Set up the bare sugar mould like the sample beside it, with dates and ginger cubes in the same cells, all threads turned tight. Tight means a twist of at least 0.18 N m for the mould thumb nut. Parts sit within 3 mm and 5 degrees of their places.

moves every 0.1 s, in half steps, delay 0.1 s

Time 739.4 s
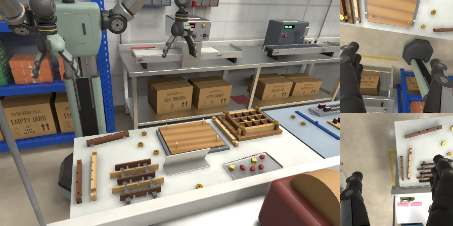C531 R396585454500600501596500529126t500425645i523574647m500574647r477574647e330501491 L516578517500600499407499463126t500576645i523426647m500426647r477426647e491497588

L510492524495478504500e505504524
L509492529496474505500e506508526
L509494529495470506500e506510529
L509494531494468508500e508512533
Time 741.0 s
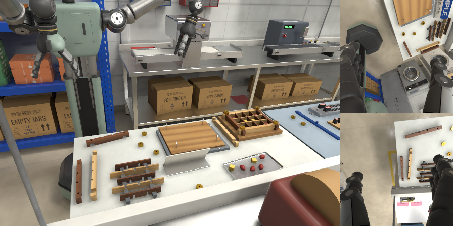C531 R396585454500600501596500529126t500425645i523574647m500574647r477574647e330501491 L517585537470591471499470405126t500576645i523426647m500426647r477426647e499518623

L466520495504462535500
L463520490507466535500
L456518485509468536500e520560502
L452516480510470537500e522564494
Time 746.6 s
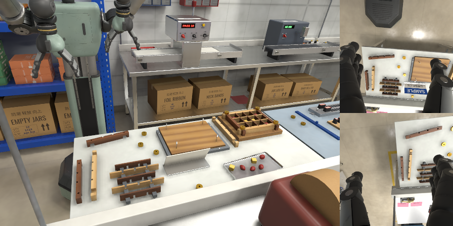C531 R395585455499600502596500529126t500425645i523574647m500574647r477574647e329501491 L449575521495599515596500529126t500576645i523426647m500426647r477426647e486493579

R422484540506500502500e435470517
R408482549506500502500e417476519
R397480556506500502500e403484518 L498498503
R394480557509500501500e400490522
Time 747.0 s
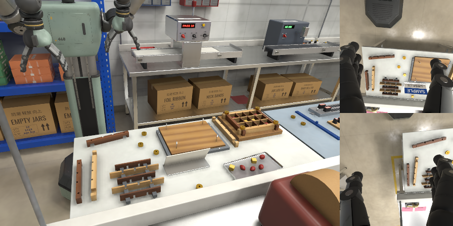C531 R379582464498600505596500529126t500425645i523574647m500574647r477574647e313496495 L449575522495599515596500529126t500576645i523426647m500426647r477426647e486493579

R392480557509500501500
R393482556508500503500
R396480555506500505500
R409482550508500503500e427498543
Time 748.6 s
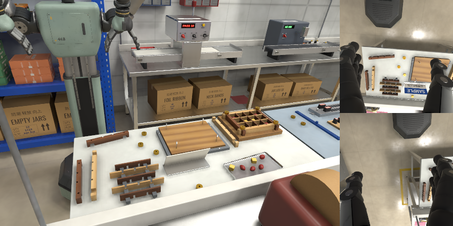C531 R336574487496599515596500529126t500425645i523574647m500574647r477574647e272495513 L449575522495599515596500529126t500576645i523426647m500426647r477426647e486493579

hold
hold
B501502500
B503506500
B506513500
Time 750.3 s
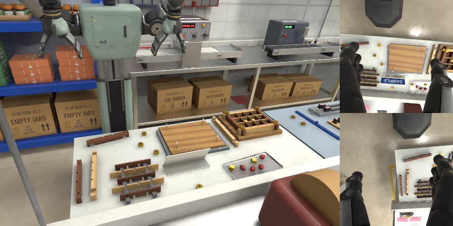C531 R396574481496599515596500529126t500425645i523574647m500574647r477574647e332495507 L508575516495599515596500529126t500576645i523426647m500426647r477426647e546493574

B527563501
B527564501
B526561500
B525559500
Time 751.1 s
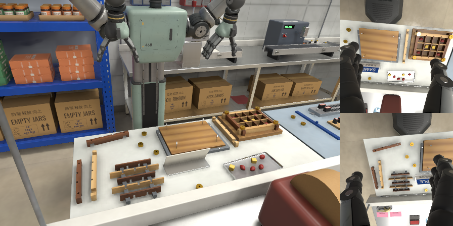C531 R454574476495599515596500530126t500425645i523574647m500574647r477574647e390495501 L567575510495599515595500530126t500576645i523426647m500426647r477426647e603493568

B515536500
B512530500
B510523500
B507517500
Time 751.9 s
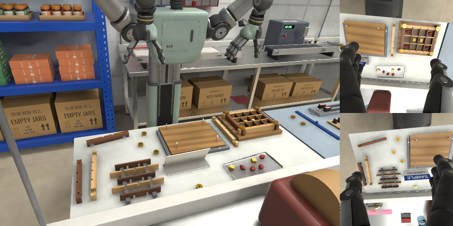C531 R478574474495599515596500530126t500425645i523574647m500574647r477574647e413495498 L590575508495599515595500530126t500576645i523426647m500426647r477426647e627493566

hold
hold
hold
hold
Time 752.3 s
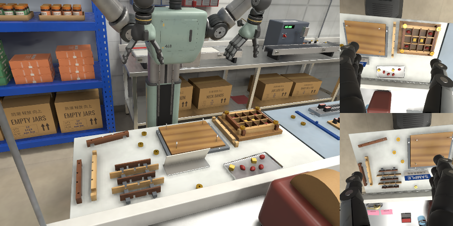C531 R477574473496599515596500530126t500425645i523574647m500574647r477574647e413495498 L589574508495599515595500530126t500576645i523426647m500426647r477426647e626493566

hold
hold
hold
Li500497499r500497499
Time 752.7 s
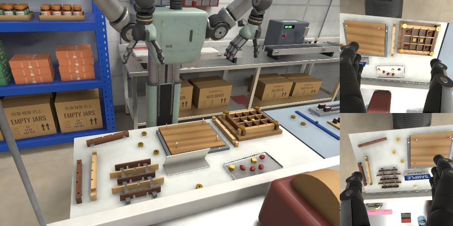C531 R477574473495599515596500530126t500425645i523574647m500574647r477574647e413495498 L590575508495599515595500530126t500576645i523426647m500426647r477426647e626493566

Li500489495r500489495
Li500483491r500483491
Li500485492r500485492
Li500484489r500484489
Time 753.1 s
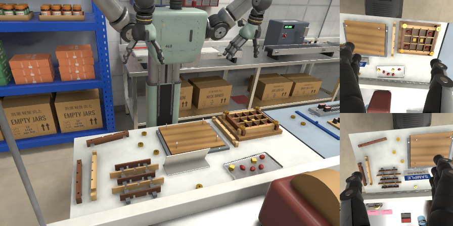C531 R477574473495599515596500530126t500425645i523574647m500574647r477574647e413495498 L590575508495599515595500530126t500576645i523417642m500426647r477417642e626493566

Li500487490r500487490
Li500490492r500490492
hold
Lt500499500m500501500
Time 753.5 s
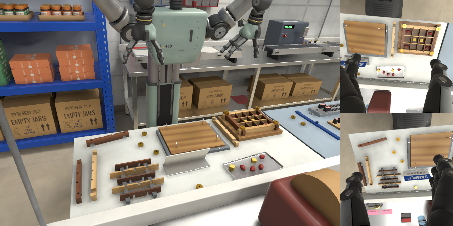C531 R477574473495599515596500530126t500425645i523574647m500574647r477574647e413495498 L590575508495599515595500530126t500576645i523400631m500426647r477400631e626493566

L501508496t500496500m500504500
L504518488498500499500t500495502i500501501m500509503r500501501
L505528479496500499500t500500499i500501500m500500499r500501500
L506536475t500498499i500500499m500501499r500500499
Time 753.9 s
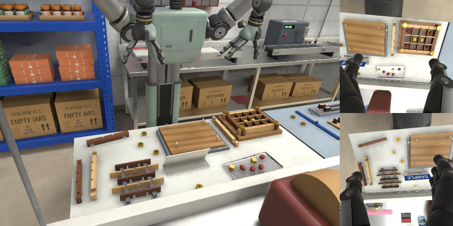C531 R477574474495599515596500530126t500425645i523574647m500574647r477574647e413495498 L590577507496599515596500530125t500573645i523397629m500430647r477397629e627494564

L507542470496502499500t500495499i500499499m500502499r500499499
L507548466496504499500m500504500
L509554460496506499500t500494500m500507500e508526451
L512560457496508499500t500492500m500505500e515540442
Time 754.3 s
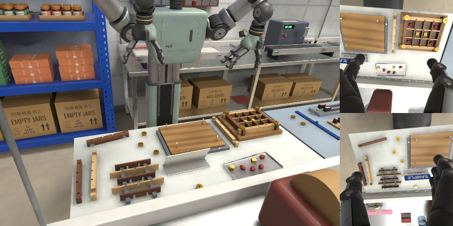C531 R477574473495599515596500530126t500425645i523574647m500574647r477574647e413495498 L591586500496599512596501528117t500568645i523397628m500433647r477397628e628497558

L511564454496510499500t500490500m500506500e514542441
L512566452496512499500t500491500m500504500
L512566452496510499500t500493500m500507500e506542445
L512566452496510499500t500494500m500509500e507548446
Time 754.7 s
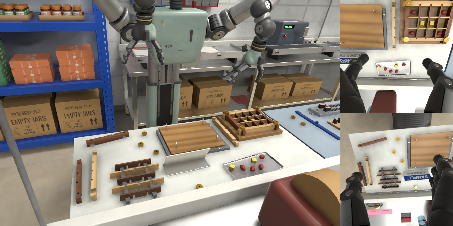C531 R477574473495599515596500530126t500425645i523574647m500574647r477574647e413494498 L594600489497599511598501520101t500559645i523397629m500440647r477397629e630505545

L512564452496510499500t500494500m500511500e503548448
L514566451493510500500t500494500m500510500e504554451
L512566452493510500500t500493500m500510500e499548454
L512564452496510499500t500493500m500505500e492546453
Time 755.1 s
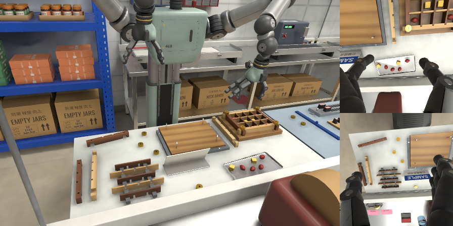C531 R477574473495599515596500530126t500425645i523574647m500574647r477574647e413495498 L596615477498600508599501512083t500553645i523397629m500452647r477397629e631516534

L512564452496512499500t500493500m500505500e492552453
L512566452494512501500t500493500m500505500e496562458
L512566452494510501500t500492500e491556459
L514566453496510499500t500492500m500505500e483550458
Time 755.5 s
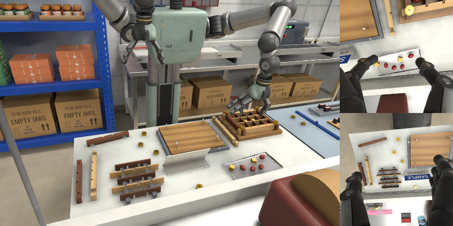C531 R477574473495599515596500530126t500425645i523574647m500574647r477574647e413495499 L599629466498600506600502503069t500545645i523397629m500458647r477397629e630528524

L514564453494510498500t500492500m500505500e481552459
L511564454494510498500t500491500m500505500e481558461
L512562457496510499500m500505500
L513560462494508501500t500495500m500506500
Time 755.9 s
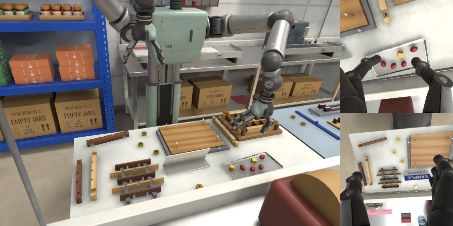C531 R477574473495599515596500530126t500425645i523574647m500574647r477574647e413495499 L601644455498600504600502495055t500537645i523397629m500464647r477397629e626539515

L510554465t500494500m500505500
L509548474496502499500t500494500m500506500e487550481
L506540482496502499500t500494500m500506500e488546486
L505536486t500496499m500505499
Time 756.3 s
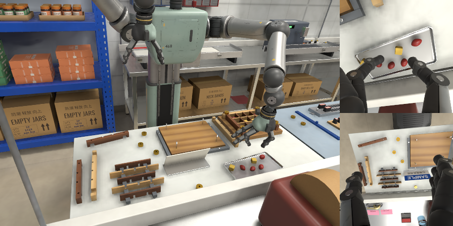C531 R477574473495599515596500530126t500425645i523574647m500574647r477574647e413494498 L603656446498600502600502491042t500530646i523397629m500470647r477397629e622549510

L503528490497500500500t500489497i500504503m500515496r500504503
L502522497t500499500i500500501m500502500r500500501
L502514501t500501500
hold
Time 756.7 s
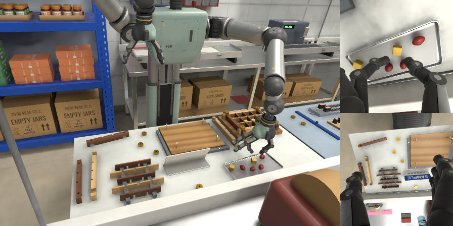C531 R477574473495599515596500530126t500425645i523574647m500574647r477574647e413495499 L604663444497600501600503491025t500523644i523399630m500481645r477399630e620555508

hold
hold
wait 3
L502498504
hold
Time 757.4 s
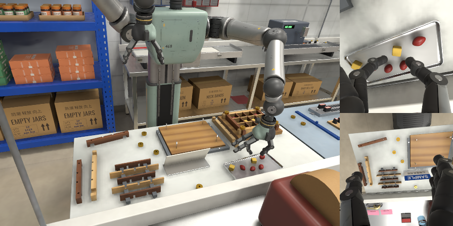C531 R477574473495599515596500530126t500425645i523574647m500574647r477574647e413495499 L604664444497600500600503491033t500526645i523397629m500476647r477397629e620555508

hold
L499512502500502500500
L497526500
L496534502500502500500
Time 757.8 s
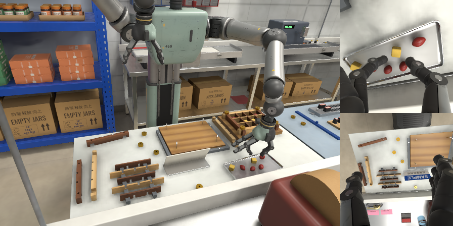C531 R477574473495599515596500530126t500425645i523574647m500574647r477574647e413495499 L604666444497600501599503490033t500526645i523397629m500476647r477397629e620556508

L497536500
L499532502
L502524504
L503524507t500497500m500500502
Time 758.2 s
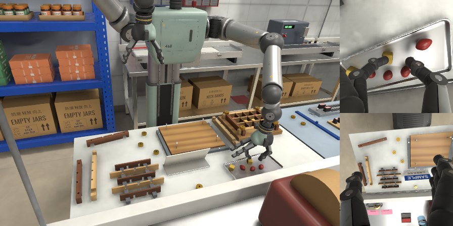C531 R477574474496599515596500530126t500425645i523574647m500574647r477574647e413494499 L603671443497600500599503489030t500526645i523397629m500479644r477397629e618561507

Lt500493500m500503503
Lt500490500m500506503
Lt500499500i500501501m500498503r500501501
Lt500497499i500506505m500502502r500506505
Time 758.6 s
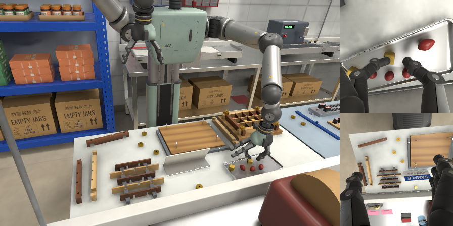C531 R476574474496599515596500530126t500425645i523574647m500574647r477574647e413495498 L602672443496600500599504489020t500520645i523398629m500482643r477398629e618561506

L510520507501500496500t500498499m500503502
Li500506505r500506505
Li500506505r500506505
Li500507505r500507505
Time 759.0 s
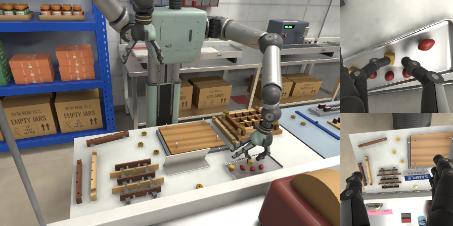C531 R476574474496599515596500530126t500425645i523574647m500574647r477574647e413495498 L602672443496600500599504488019t500518644i523404634m500482643r477404634e618561506

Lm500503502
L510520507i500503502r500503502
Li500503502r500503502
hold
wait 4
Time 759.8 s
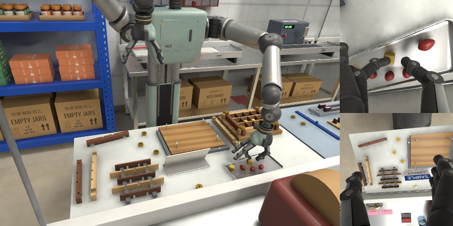C531 R476574474496599515596500530126t500425645i523574647m500574647r477574647e413495498 L602672443496600500599504488018t500518644i523412640m500482643r477412640e618561506

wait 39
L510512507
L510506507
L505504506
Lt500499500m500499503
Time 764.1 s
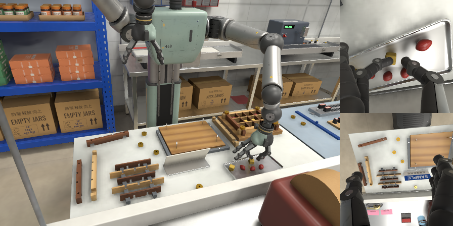C531 R477574473495599515595500530126t500425645i523574647m500574647r477574647e413495498 L604672443497600500599503489013t500518644i523412640m500487642r477412640e618561507

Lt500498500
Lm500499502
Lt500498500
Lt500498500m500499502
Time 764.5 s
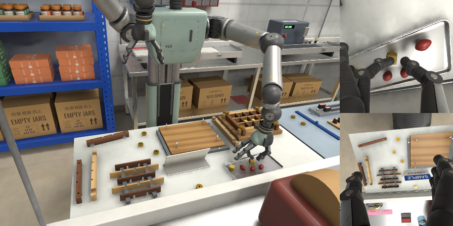C531 R477574474496599515596500530126t500425645i523574647m500574647r477574647e413495499 L603672443497600500599503489010t500516644i523412640m500489643r477412640e618561507

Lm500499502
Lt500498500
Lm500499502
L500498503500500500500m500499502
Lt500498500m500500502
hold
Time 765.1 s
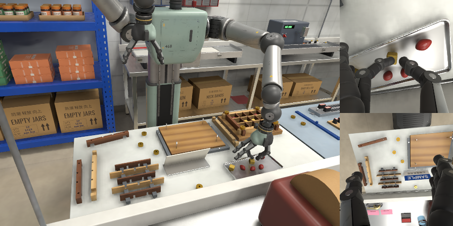C531 R477574473496599515596500530126t500425645i523574647m500574647r477574647e413495499 L603671443497600500599503489007t500514644i523412640m500490644r477412640e618560507

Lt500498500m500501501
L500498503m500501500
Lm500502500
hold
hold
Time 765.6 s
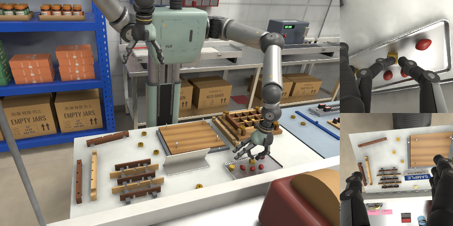C531 R477574473495599515596500530126t500425645i523574647m500574647r477574647e413495499 L603671443497600500599503489003t500512644i523412640m500491644r477412640e618560507

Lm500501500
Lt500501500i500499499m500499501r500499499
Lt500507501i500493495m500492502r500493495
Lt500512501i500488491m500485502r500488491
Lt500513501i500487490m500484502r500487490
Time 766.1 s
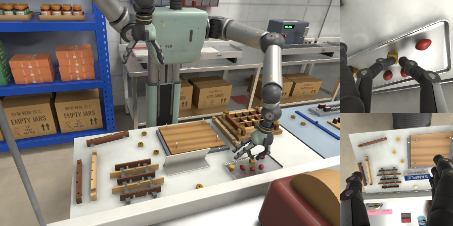C531 R477574473495599515596500530126t500425645i523574647m500574647r477574647e413495499 L603671443497600500599503489008t500515644i523408638m500489645r477408638e618560507

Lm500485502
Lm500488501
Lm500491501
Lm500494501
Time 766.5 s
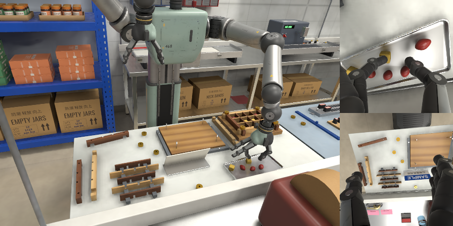C531 R477574473495599515596500530126t500425645i523574647m500574647r477574647e413495499 L603671443497600500599503489034t500526645i523398629m500474646r477398629e619560507

L500490503
L501474506m500498501
L500464503m500503500
L499462502m500505500
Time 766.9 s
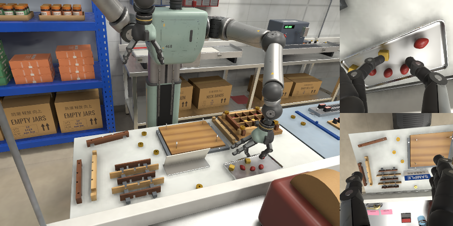C531 R477574473495599515596500530126t500425645i523574647m500574647r477574647e413495499 L604667444497600500599503489038t500526645i523397629m500470647r477397629e619559508

L499472502
hold
L500498503
hold
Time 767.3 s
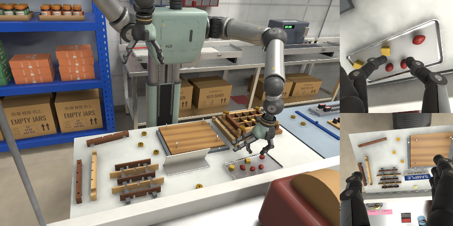C531 R477574473495599515596500530126t500425645i523574647m500574647r477574647e413495499 L604663443497600500599503489033t500526645i523397629m500475647r477397629e620555508

hold
hold
L484486501500494500500
L468474499500488500500
L464478499500488500500
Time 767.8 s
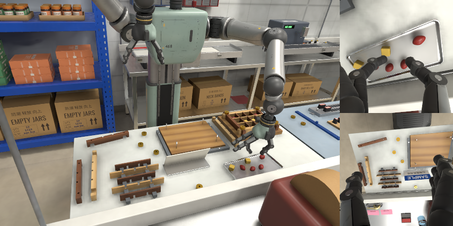C531 R477574473495599515596500530126t500425645i523574647m500574647r477574647e413495499 L603662443497600500599503490033t500526645i523397629m500475647r477397629e620555508

L470494500500492500500
L483512500500496500500
L494524501
L499518502
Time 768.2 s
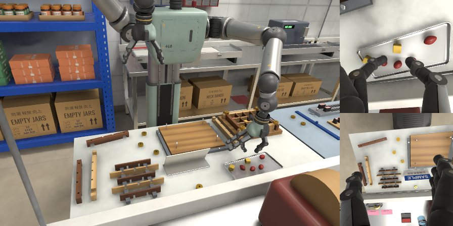C531 R477574473496599515596500530126t500425645i523574647m500574647r477574647e413495499 L596661443497600500600503497033t500526645i523397629m500475647r477397629e619555507

L500504503
hold
hold
L499512502
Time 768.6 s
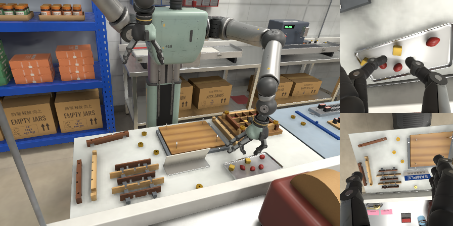C531 R477574473495599515596500530126t500425645i523574647m500574647r477574647e413495499 L596663443497600500600503497033t500526645i523397629m500475647r477397629e618557507

L499528502
L499540504
L500540503
L500532503
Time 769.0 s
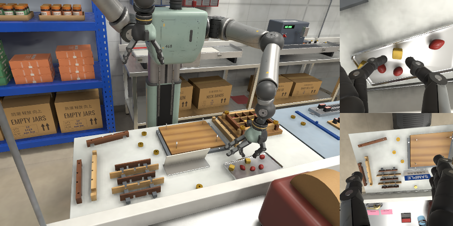C531 R477574473496599515596500530126t500425645i523574647m500574647r477574647e413495499 L596669443497600500600503497033t500526645i523397629m500475647r477397629e617560506

L500522503
L500510503
L500502503
hold
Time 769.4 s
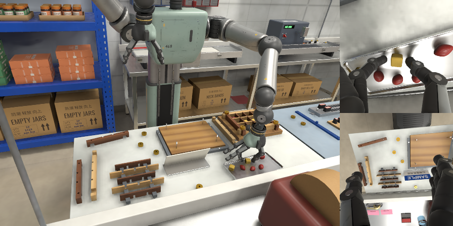C531 R477574473495599515596500530126t500425645i523574647m500574647r477574647e413495499 L596674443497600500600503497033t500526645i523397629m500475647r477397629e616564505

Lt500498500m500502500
Lt500494500m500506500
hold
Lt500495500m500506500
Lt500494500m500506500
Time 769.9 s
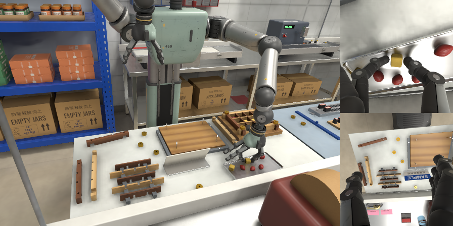C531 R477574473495599515596500530126t500425645i523574647m500574647r477574647e413495499 L596674443497600500600503497024t500522645i523397629m500480647r477397629e616564506

Lt500497500m500503500
Lt500496499i500502502m500506498r500502502
Lt500496498i500506505m500507497r500506505
Lt500494498m500509497
Li500506505r500506505
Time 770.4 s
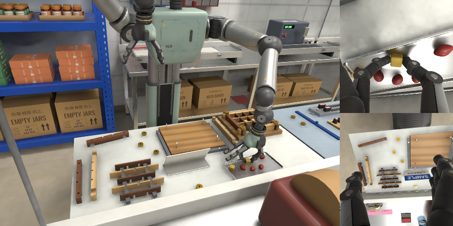C531 R477574473495599515596500530126t500425645i523574647m500574647r477574647e413495499 L596674443497600500600503497018t500519645i523399631m500483647r477399631e616564506

Li500506505m500507498r500506505
Li500506504r500506504
Li500503502r500503502
L499496502
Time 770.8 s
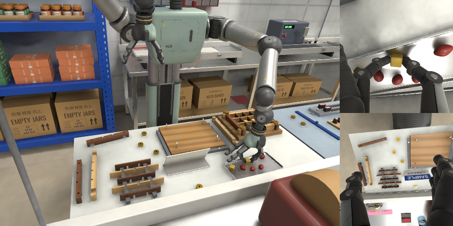C531 R477574473495599515596500530126t500425645i523574647m500574647r477574647e413495499 L596674443497600500600503497018t500519645i523407637m500483647r477407637e616564506

L498478503i500503502r500503502
L494456505e506470499
L480444518500510500500e509456504
L462440532500522500500
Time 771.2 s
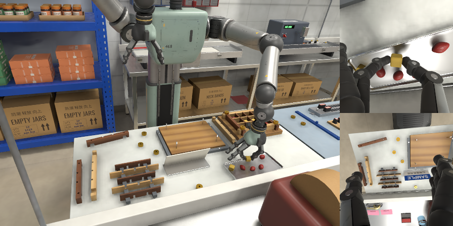C531 R477574473495599515596500530126t500425645i523574647m500574647r477574647e413495499 L596670443497600500600503497018t500519645i523410639m500483647r477410639e617560506

L441448546500538500500
L425462559502552501500
L419478564502558501500
L417488566500560500500
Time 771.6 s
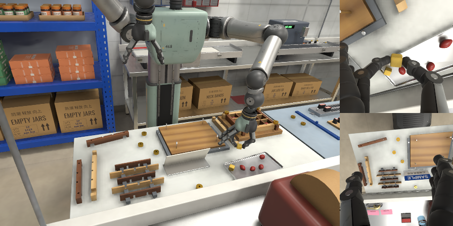C531 R477574474495599515596500530126t500425645i523574647m500574647r477574647e413495499 L584659453498600501595502470018t500519645i523411640m500483647r477411640e620551508

L417494566499560502500
L417496566499560502500e475484484
L419498567500558500500e466484478
L417500566500558500500e463490476
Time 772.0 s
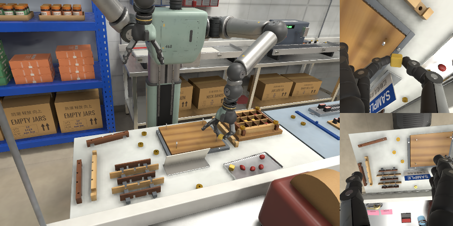C531 R477574473495599515596500530126t500425645i523574647m500574647r477574647e413495499 L567658467498600501572502430018t500519645i523411640m500483647r477411640e617547507

L419502564502556501500e457496474
L421504564502552501500e453500473
L433510555500536500500e454508474
L448516544500516500500e465516480
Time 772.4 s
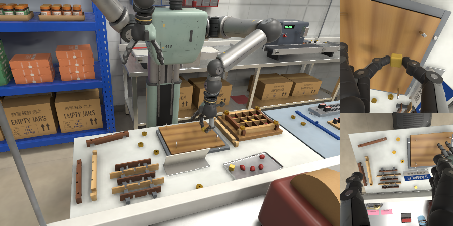C531 R477574473495599515595500530126t500425645i523574647m500574647r477574647e413495499 L549659482500600503536503407018t500519645i523411640m500483647r477411640e608545501

L469522529502506501500e478520486
L487524515
L496514505
L500504503
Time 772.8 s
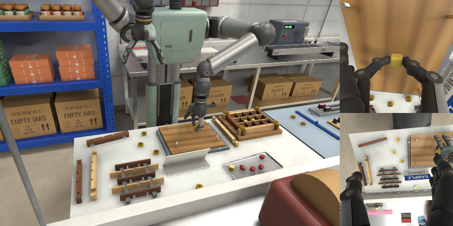C531 R477574473496599515596500530126t500425645i523574647m500574647r477574647e413494498 L541663488500600503528503404018t500518645i523411640m500483647r477411640e601549498

hold
hold
L502512501497498500500
L503526500496496499500
